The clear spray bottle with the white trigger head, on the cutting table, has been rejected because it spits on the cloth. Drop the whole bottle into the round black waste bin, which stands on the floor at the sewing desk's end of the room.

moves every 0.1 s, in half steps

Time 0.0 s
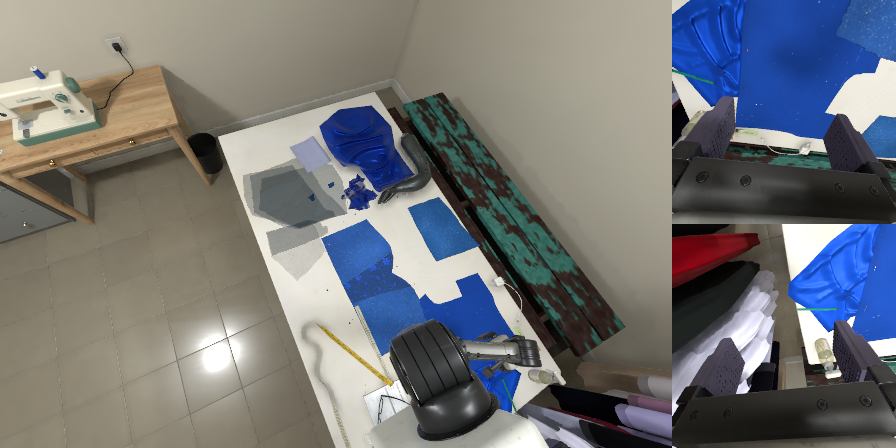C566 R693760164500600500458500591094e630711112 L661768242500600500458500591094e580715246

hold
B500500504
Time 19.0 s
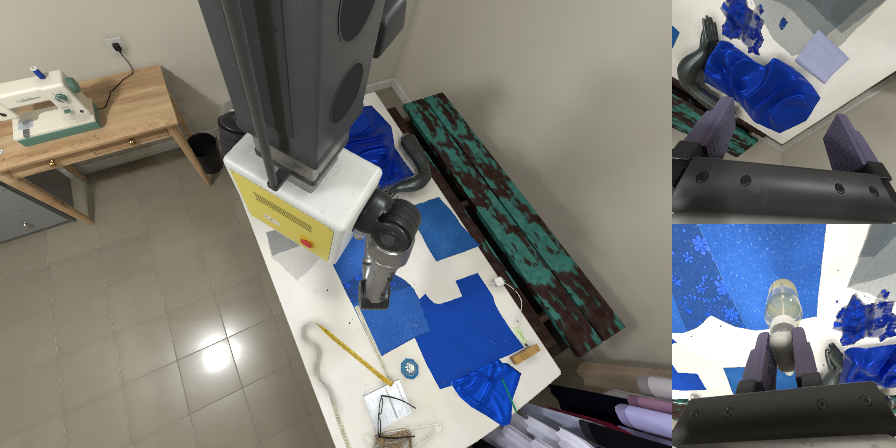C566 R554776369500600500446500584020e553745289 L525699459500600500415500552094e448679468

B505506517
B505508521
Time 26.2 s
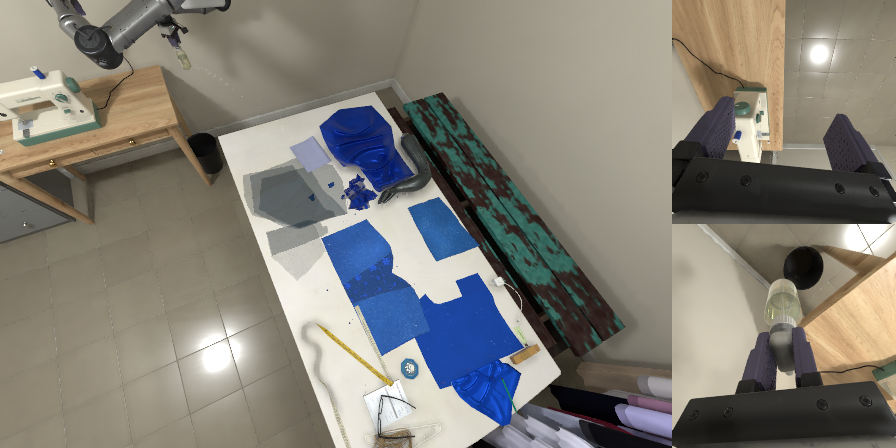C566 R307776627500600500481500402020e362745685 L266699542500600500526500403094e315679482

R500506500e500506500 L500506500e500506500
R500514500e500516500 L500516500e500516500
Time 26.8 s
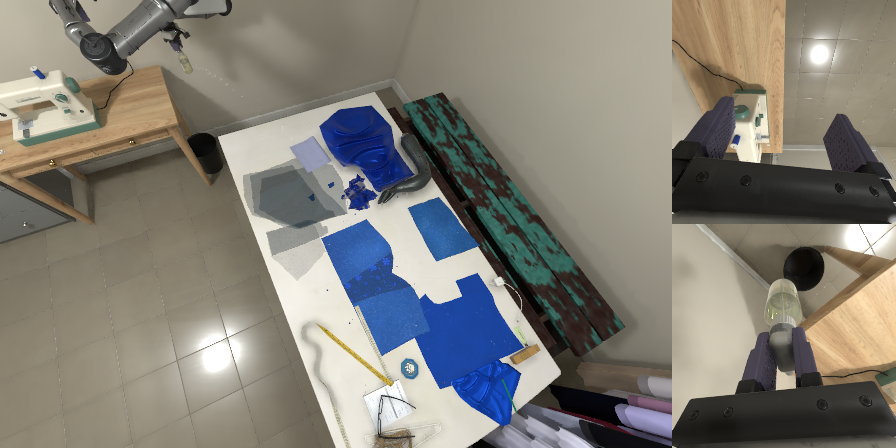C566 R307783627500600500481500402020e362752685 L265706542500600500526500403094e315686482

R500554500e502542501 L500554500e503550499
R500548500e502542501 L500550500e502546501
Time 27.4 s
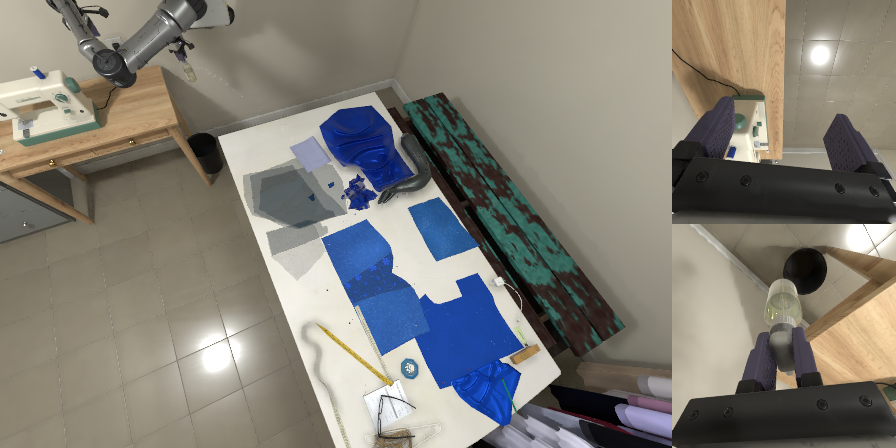C566 R307798627500600500481500402020e363765685 L266721542500600500526500403094e316700482

R500540500e500542500 L500540500e500542500
R500538500e500542500 L500540500e500542500
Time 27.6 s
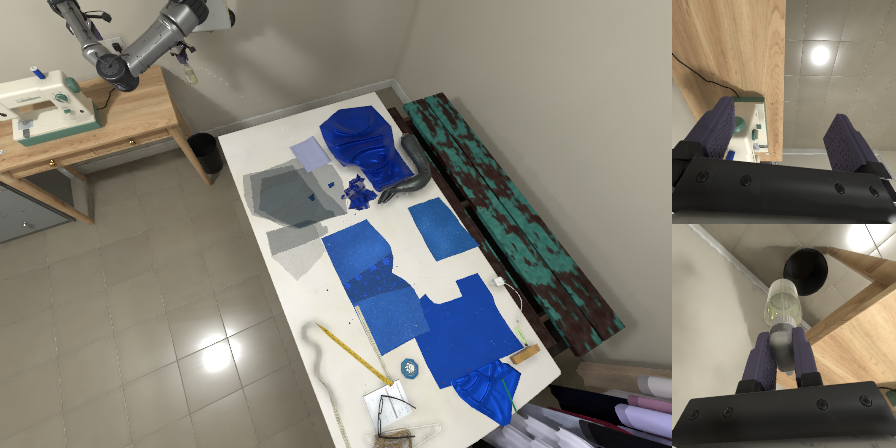C566 R307802627500600500481500402020e363770685 L265725542500600500526500403094e316704482

R500540500e500542500 L500542500e500542500
R500542500e500542500 L500542500e500542500
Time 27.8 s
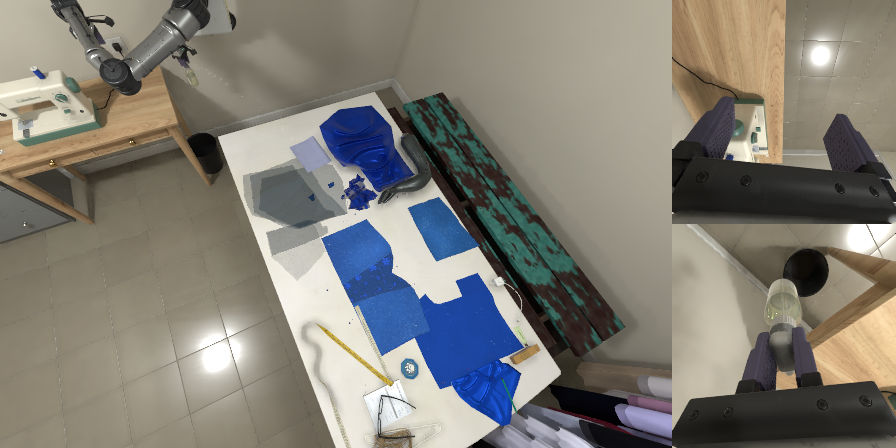C566 R307806627500600500481500402020e363774685 L266730542500600500526500403094e316709482

R500540500e500542500 L500542500e500542500
R500538500e500542500 L500538500e500540500
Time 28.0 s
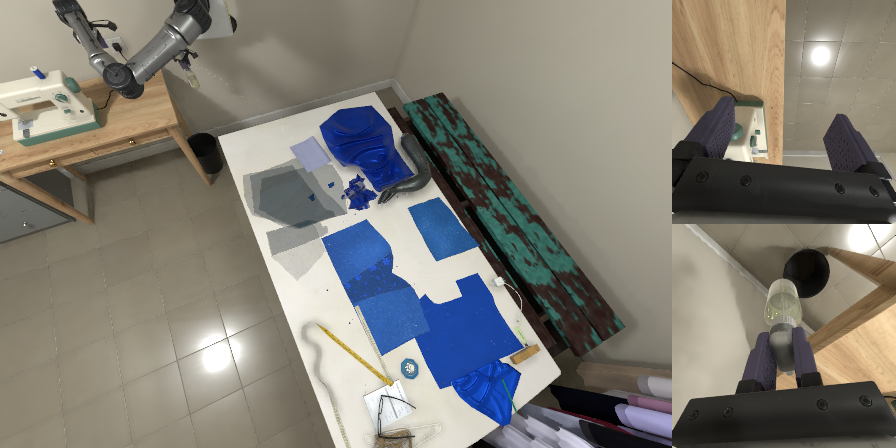C566 R307811627500600500481500402020e363778685 L266734542500600500526500403094e316713482

R500542500e500542500 L500542500e500542500
R500542500e500544500 L500542500e500542500
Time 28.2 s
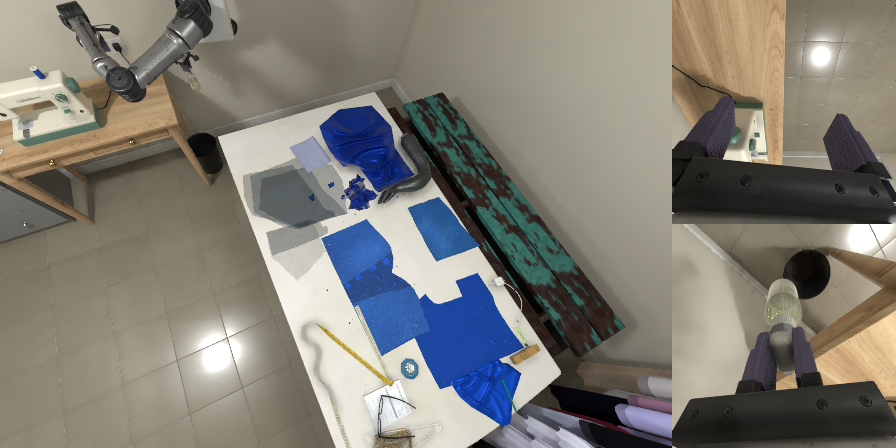C566 R307815627500600500481500402020e363783685 L266738542500600500526500403094e316717482

R500542500e500544500 L500544500e500544500
R500540500e500544500 L500542500e500542500
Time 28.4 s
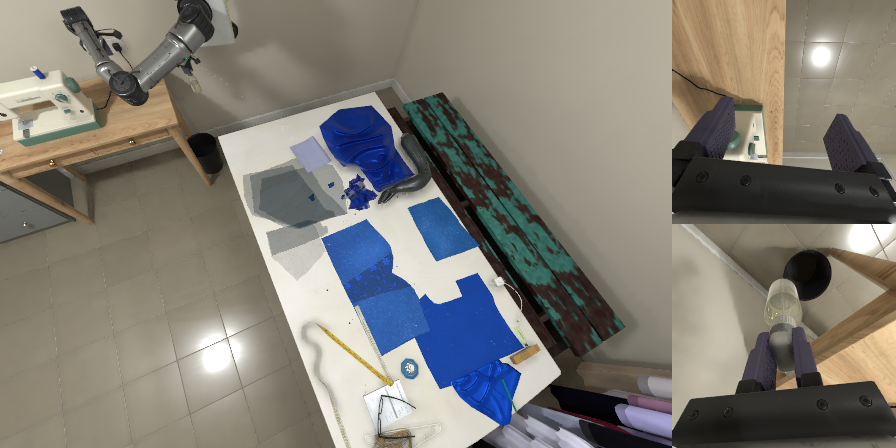C566 R307819627500600500481500402020e363787685 L266743542500600500526500403094e316722482

R500540500e500544500 L500542500e500542500
R500542500e500544500 L500542500e500544500
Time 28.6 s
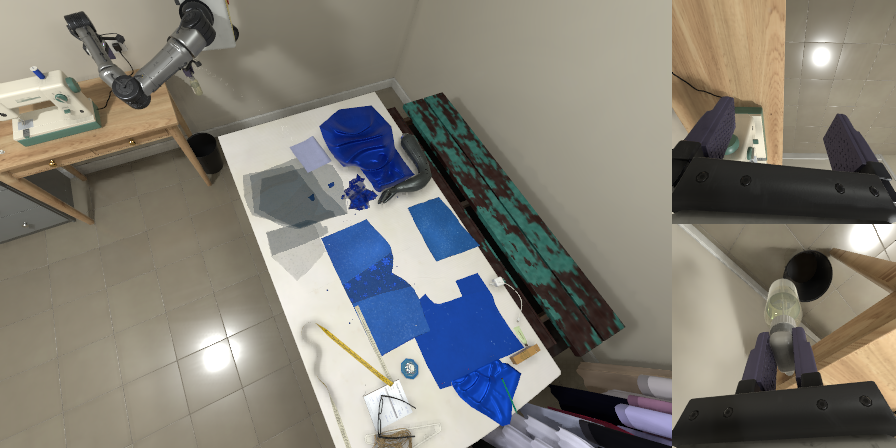C566 R307824627500600500481500402020e363792685 L266747542500600500526500403094e315726482

R500544500e500544500 L500544500e500544500
R500544500e500544500 L500544500e500544500
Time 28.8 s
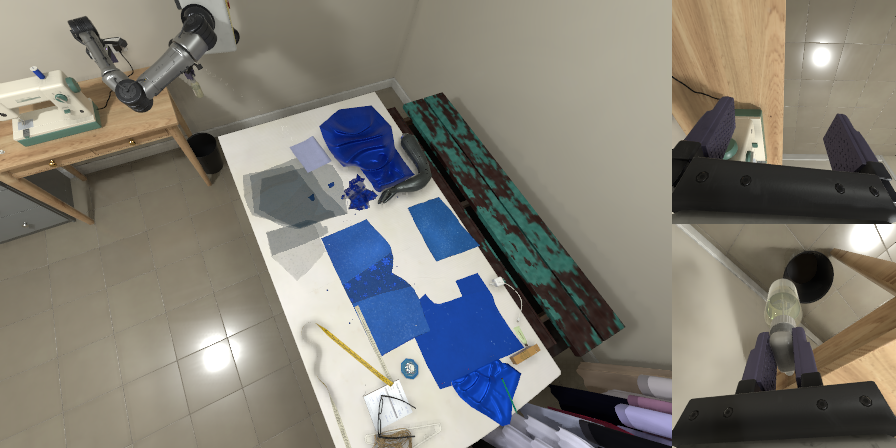C566 R307828627500600500481500402020e363796685 L266752542500600500526500403094e316731482

R499544502e500544500 L500544500e500544500
R499542502e500544500 L500544500e500544500
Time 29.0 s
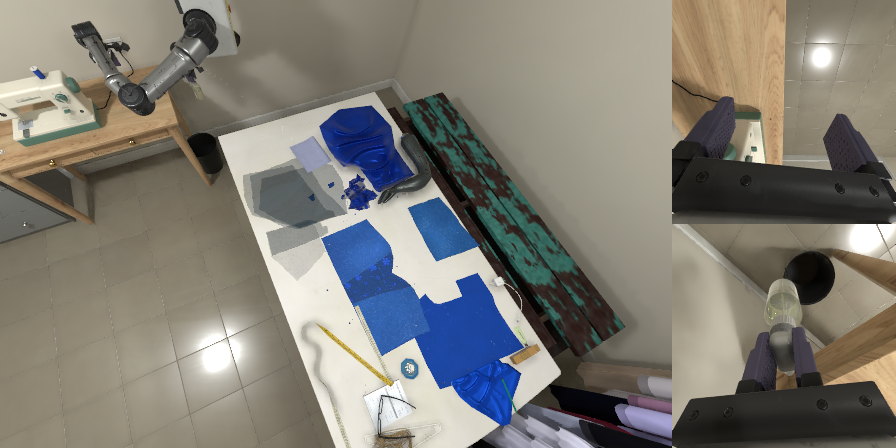C566 R307833627500600500481500402020e363801685 L266756542500600500526500403094e316735482

R500538500e498544499 L500540500e498542499
R500528500e496544499 L500530500e497536501
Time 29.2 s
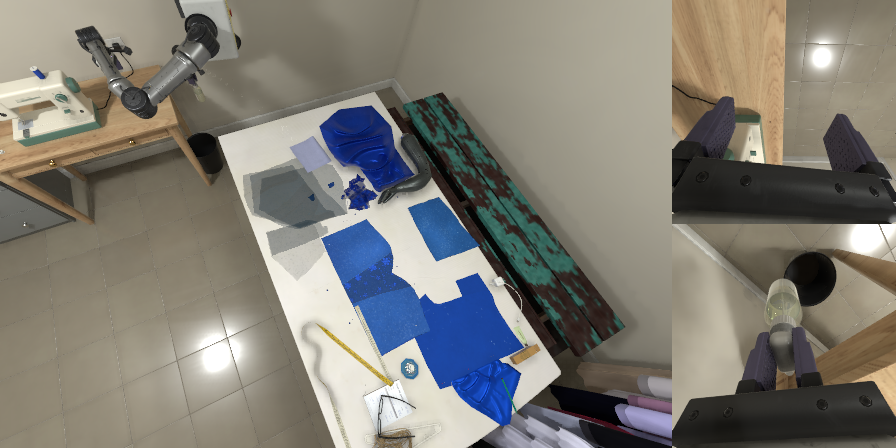C566 R307837627500600500481500402020e363805685 L266761542500600500526500403094e315740482

R498518499e498532499 L500520500e497526501
R498508499e498514499
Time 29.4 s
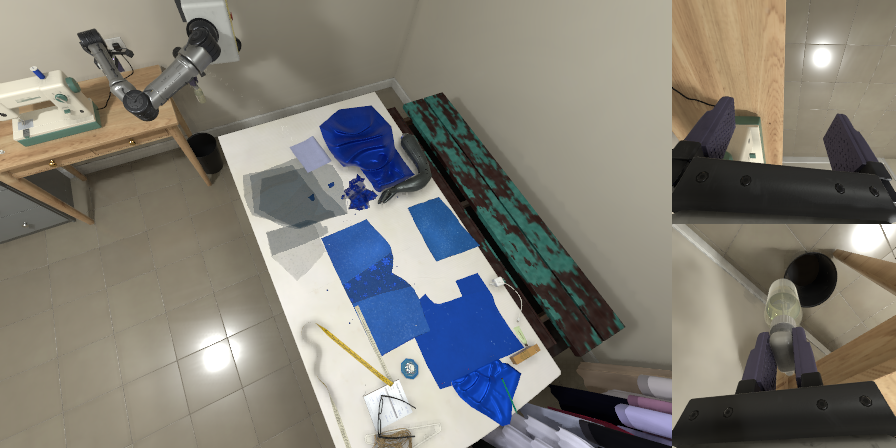C566 R307839627500600500481500402020e362809685 L266763542500600500526500403094e315743482

hold
hold
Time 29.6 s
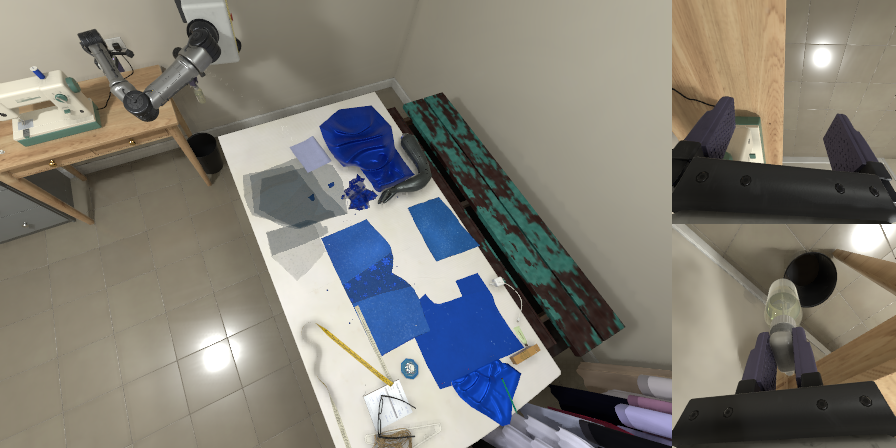C566 R307840627500600500481500402020e362809685 L266763542500600500526500403094e315743482

hold
hold
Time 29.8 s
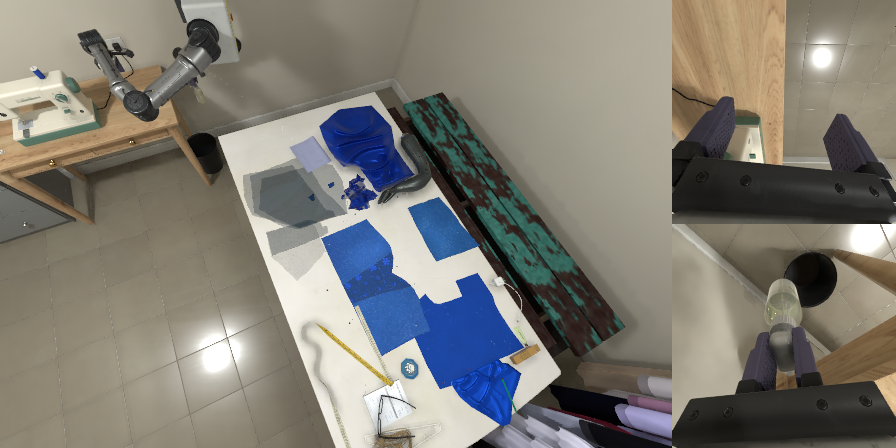C566 R307840627500600500481500402020e362809685 L266763542500600500526500403094e315743482

hold
R500504500 L498504499
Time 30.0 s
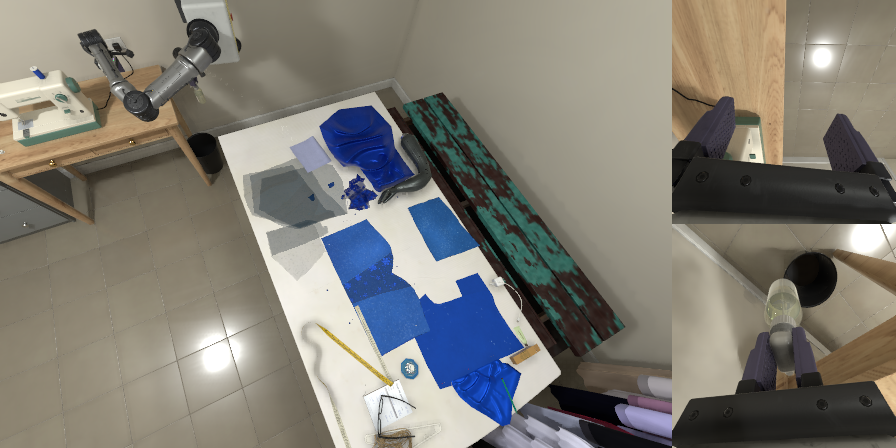C566 R307840627500600500481500402020e362809685 L266763542500600500526500403094e315743482

R500510500e500510500 L498512499e500510500
R500520500e500522500 L500522500e500522500
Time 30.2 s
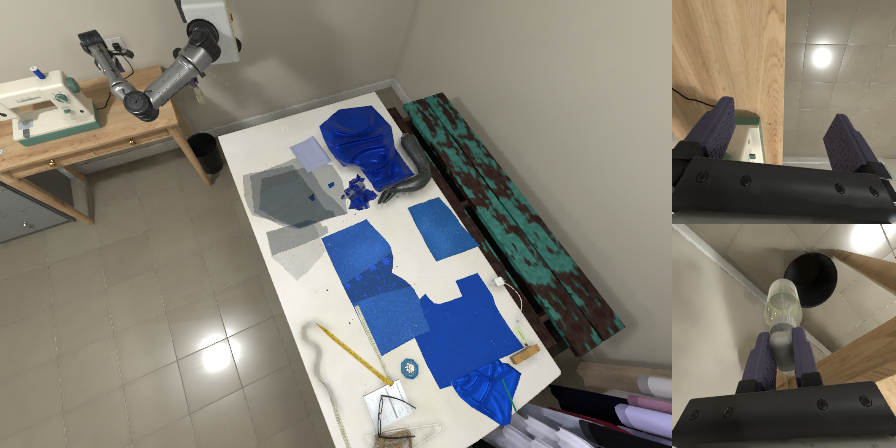C566 R307841627500600500481500402020e362810685 L265764542500600500526500403094e315744482

R500528500e501534498 L502530501e500532500
R500536500e501540498 L500538500e500538500
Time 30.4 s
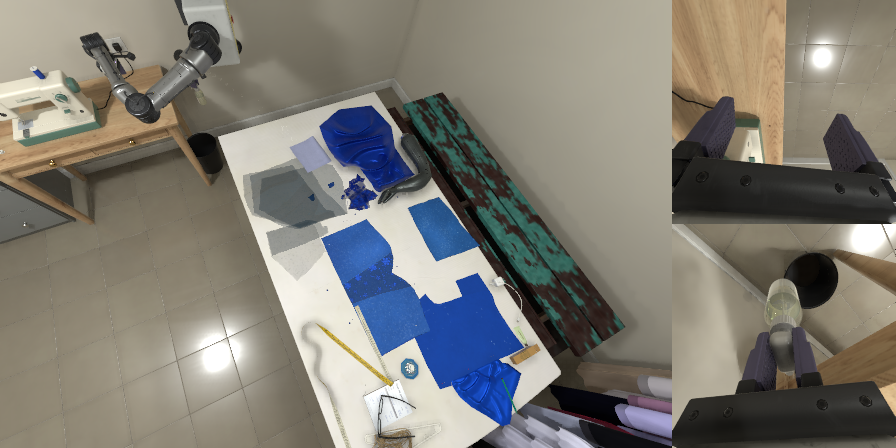C566 R307844627500600500481500402020e362813685 L266767542500600500526500403094e315747482

R500546500e500544500 L500546500e500544500
R500554500e501544503 L500554500e502550501
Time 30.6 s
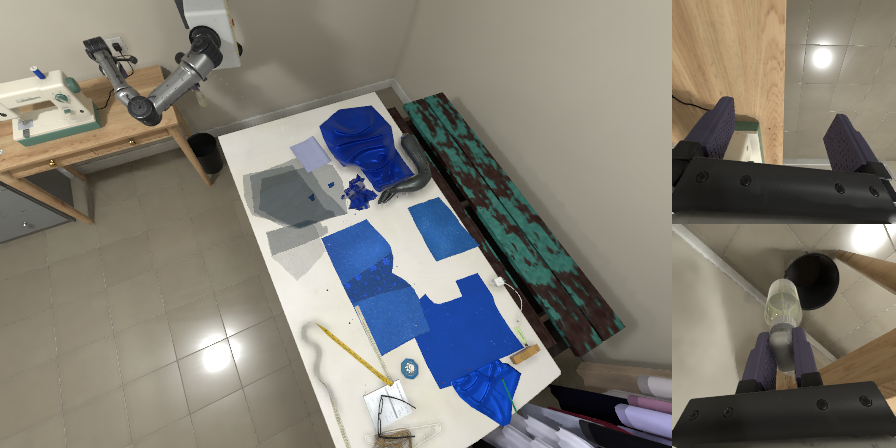C566 R307848627500600500481500402020e362818685 L265772542500600500526500403094e315751482

R500552500e502542501 L500554500e502550501
R500546500e502542501 L500548500e500544500
